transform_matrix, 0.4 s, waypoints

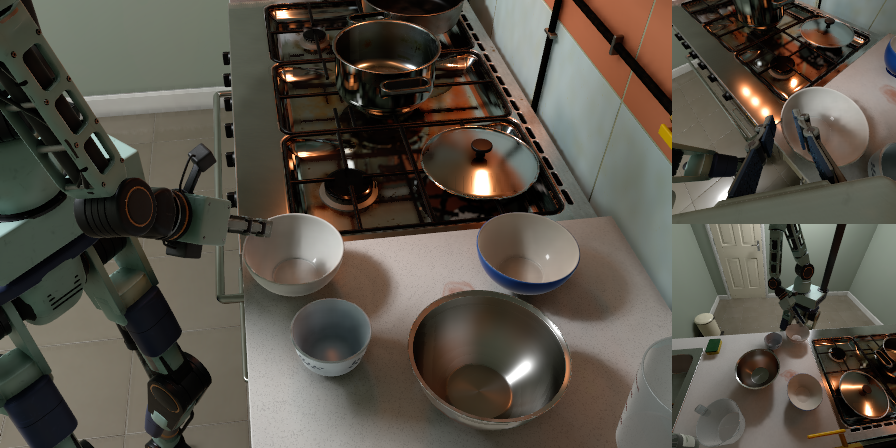R 310 180 998, -4 74 -67, 95 23 19, 32. Camera 868 -337 1705, -44 58 -68, 79 61 0
matrix: -0.297 0.954 -0.038 0.310 0.636 0.228 0.737 0.180 0.712 0.195 -0.674 0.998; gripper: 0.032

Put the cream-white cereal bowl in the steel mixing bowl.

matrix: -0.295 0.955 -0.028 0.309 0.643 0.221 0.733 0.181 0.706 0.198 -0.680 0.981; gripper: 0.000
